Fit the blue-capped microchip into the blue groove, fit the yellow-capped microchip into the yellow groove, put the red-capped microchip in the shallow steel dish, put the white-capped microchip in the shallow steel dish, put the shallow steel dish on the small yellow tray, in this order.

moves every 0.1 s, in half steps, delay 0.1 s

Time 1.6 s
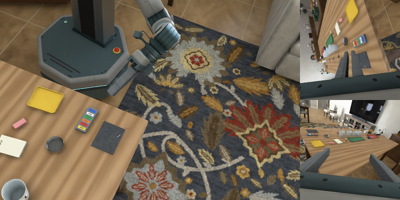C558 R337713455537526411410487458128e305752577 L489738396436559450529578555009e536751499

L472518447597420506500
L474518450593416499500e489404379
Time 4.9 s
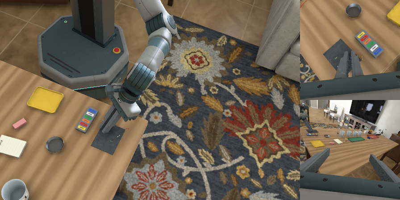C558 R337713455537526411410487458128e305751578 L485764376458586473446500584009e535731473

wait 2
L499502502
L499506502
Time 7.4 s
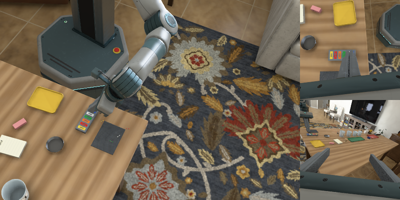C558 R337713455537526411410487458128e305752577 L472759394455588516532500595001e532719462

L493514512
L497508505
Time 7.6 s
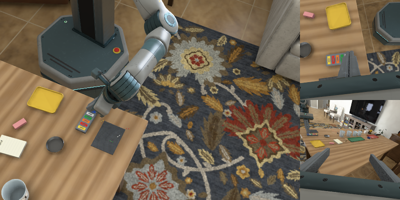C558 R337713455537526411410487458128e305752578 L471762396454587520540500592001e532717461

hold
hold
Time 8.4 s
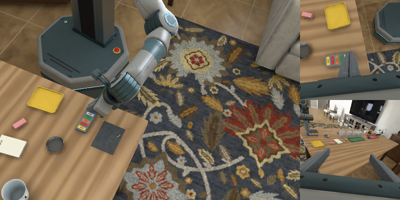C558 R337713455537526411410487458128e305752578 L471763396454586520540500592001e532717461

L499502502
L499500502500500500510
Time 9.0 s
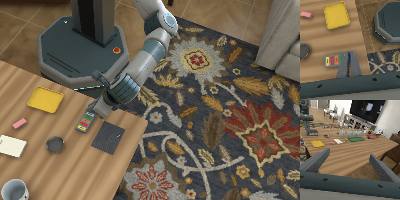C558 R337713455537526411410487458128e305752578 L471764396454586521541500591005e532718461

hold
L504486500496502495511
L509476496489508490500
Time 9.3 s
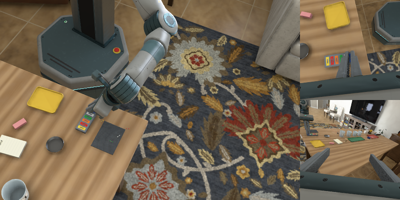C558 R337713455537526411410487458128e305752578 L471764396454586521541500591007e532718461

L523472487477524474500
L535478476465540459500
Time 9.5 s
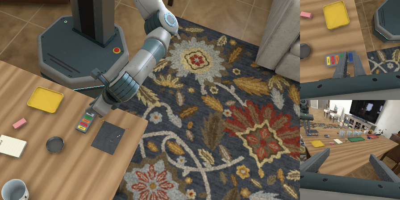C558 R337713455537526411410487458128e305752578 L472762395457588519543501590016e532717461

L546496468458552446500
L550514465458556442500
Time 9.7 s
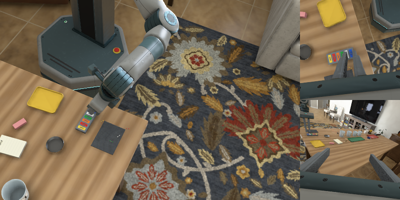C558 R337713455537526411410487458128e305752578 L476760392474596512557505582016e532712458

L541526470467546451500
L529528479478532464500
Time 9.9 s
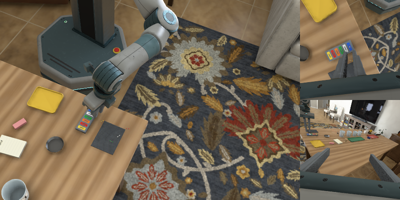C558 R337713455537526411410487458128e305752578 L480763390491600505569503572016e531711457

L515522490488518480500
L506516497
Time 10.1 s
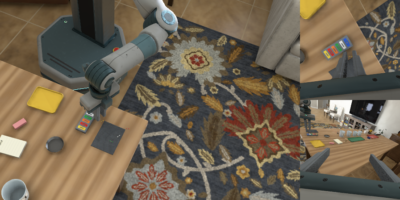C558 R337713455537526411410487458128e305752578 L481765388498600501573501568016e531711457

hold
hold
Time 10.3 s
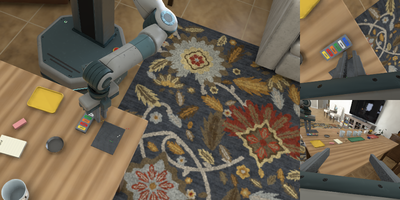C558 R337713455537526411410487458128e305752577 L482766388500600500575500566016e531711457

hold
hold
L499502502
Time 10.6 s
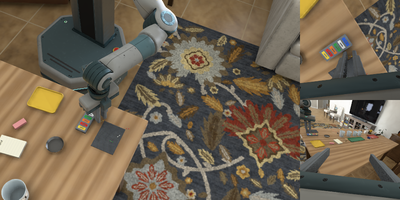C558 R337713455537526411410487458128e305752578 L482766388500600500575500566016e531711457

L499508502
L499510502501498498500
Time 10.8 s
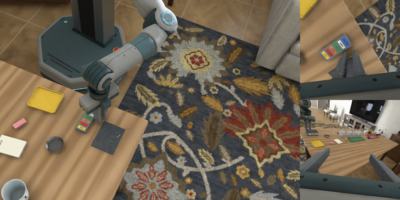C558 R337713455537526411410487458128e305752578 L482767388500600500575500566016e531711457

L501510503
hold
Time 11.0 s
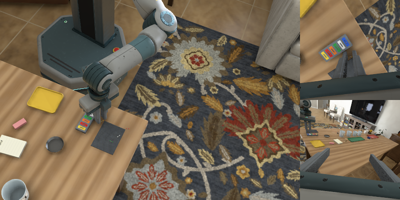C558 R337713455537526411410487458128e305752578 L482768388501600500574499567016e530712457

L498502504500500500500
L498500504500500500497
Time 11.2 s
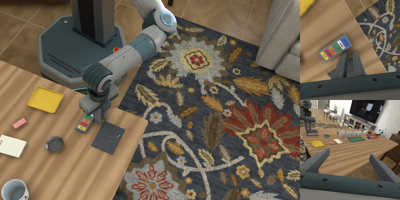C558 R337713455537526411410487458128e305752578 L482768388501600500574499567016e530712457

hold
L500500504500500500497
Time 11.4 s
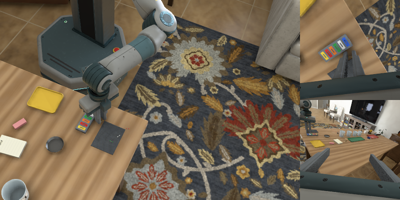C558 R337713455537526411410487458128e305752578 L482768388501600500574499567013e530712457

hold
L500500504500502500497
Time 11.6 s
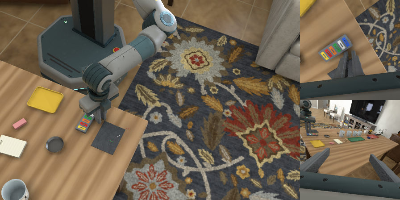C558 R337713455537526411410487458128e305752578 L482768388500600500574500567011e530712457

hold
hold
hold
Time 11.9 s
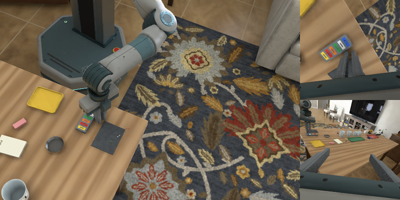C558 R337713455537526411410487458128e305752578 L482768388500600500575500567010e530712457

L496488503500504500500
L493476501500512500500
L480462492500534500500
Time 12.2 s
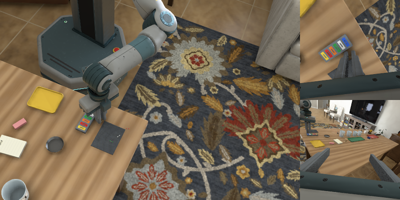C558 R337713455537526411410487458128e305752578 L482768388500600500575500566010e530712457

L468454483500558500500
L452458475500580500500
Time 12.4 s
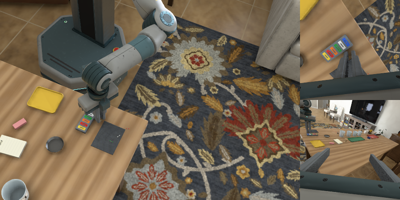C558 R337713455537526411410487458128e305752577 L481766387500600500579500562010e530711456

L443466470500596500500
L441482471500602500500
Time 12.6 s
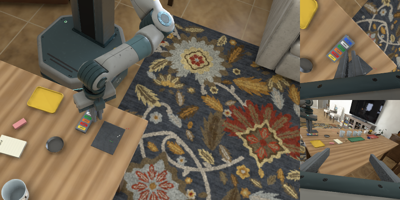C558 R337713455537526411410487458128e305752578 L477762385500600500590500545010e527709453

L444494473500598500500
L455508479500580500500
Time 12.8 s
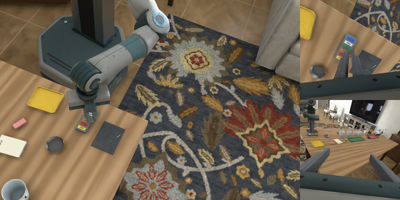C558 R337713455537526411410487458128e305752578 L473760383500600501598500518010e522708450

L469514486500558500500
L484516492498534499500
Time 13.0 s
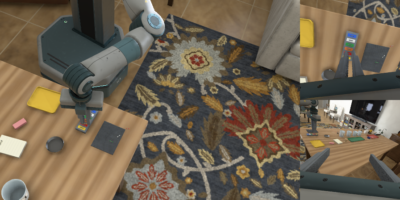C558 R337713455537526411410487458128e305752577 L468761381500600501600500492010e518708448

L492512498
L496506500
